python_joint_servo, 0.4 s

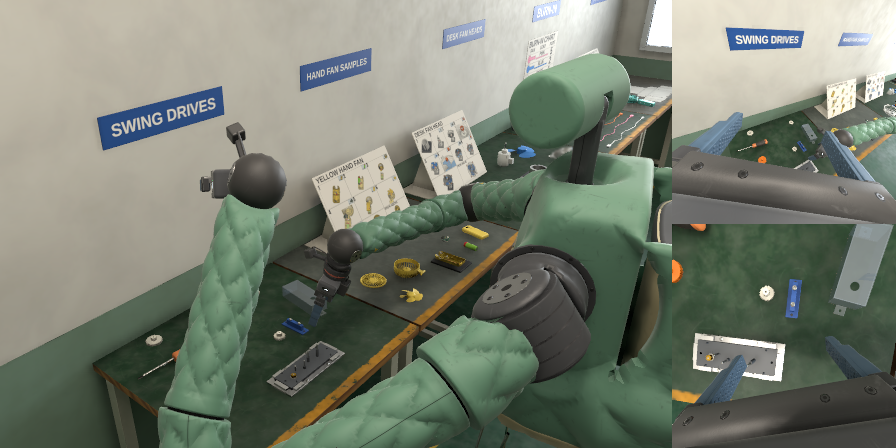R joints 50 51 -69 127 -132 87 63, 637 -179 108, 31 3 -95, 11 -99 0, 110. L joints 54 46 -19 137 -110 76 19, 629 156 590, 65 -66 -39, -74 -67 -10, 110. Torso joints 737. Base. Camera 14 1001 1022, 39 -80 -45, -90 -44 0
right.servo_j([0.872, 0.894, -1.197, 2.210, -2.310, 1.514, 1.097])
right.gripper.move(0.110)
left.servo_j([0.940, 0.804, -0.339, 2.399, -1.916, 1.331, 0.328])
left.gripper.move(0.110)
torso.move(0.737)
base.move(0.000, 0.000, 0.000)

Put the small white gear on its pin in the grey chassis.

right.servo_j([0.877, 0.885, -1.195, 2.196, -2.306, 1.515, 1.090])
right.gripper.move(0.070)
